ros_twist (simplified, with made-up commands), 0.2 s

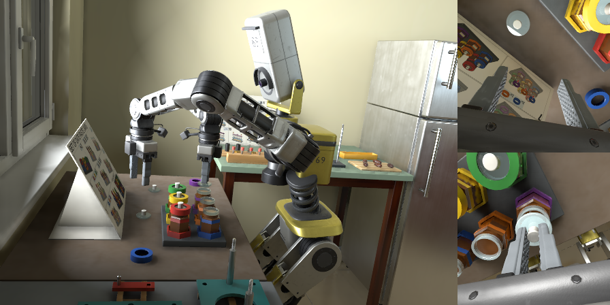R 263 -26 136, 0 0 -100, -29 -96 0, 14. L 470 50 152, 0 0 -100, -51 86 0, 65. Base. Camera 438 1290 544, -18 -96 -23, -98 16 10

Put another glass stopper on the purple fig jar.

right_twist: {linear: {x: 0.000, y: 0.001, z: -0.056}, angular: {x: 0.00, y: 0.00, z: 0.00}}
right_gripper: {position: 0.007}
left_twist: {linear: {x: 0.000, y: 0.000, z: 0.000}, angular: {x: 0.00, y: 0.00, z: 0.00}}
left_gripper: {position: 0.065}
cmd_vel: {linear: {x: 0.000, y: 0.000}, angular: {z: 0.00}}
